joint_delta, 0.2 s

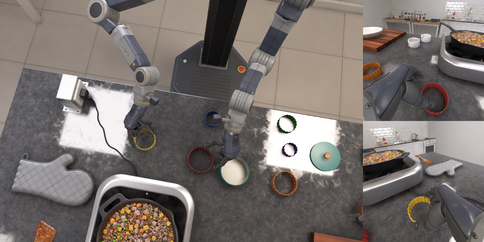R joints 62 62 -95 101 17 -58 116, 595 -242 64, 49 42 -76, 65 -76 1, 51, tips 16 3 125, 15 93 126, 7 45 63, -10 42 56, -22 41 51. L joints -20 34 0 86 -10 -70 63, 630 15 88, 31 -53 -79, -85 -52 1, 45, tips 15 -5 127, 15 -87 127, 6 -44 70, -10 -40 62, -21 -39 56. Torso joints 629. Base. Camera 818 -71 1243, -25 -4 -97, -16 99 0

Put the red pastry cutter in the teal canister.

R499500500500500499500485t499512500i500489500m500500501r500500500l501500500 L487495495496486505519511t500506498i499492498m500500505r500500504l500500504 B500500500
